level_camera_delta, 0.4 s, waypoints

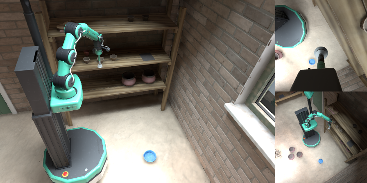R -276 971 1384, 0 100 -1, 24 1 97, 40. Camera 1847, 4 67 74, 100 -5 0

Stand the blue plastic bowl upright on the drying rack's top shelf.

R500596500
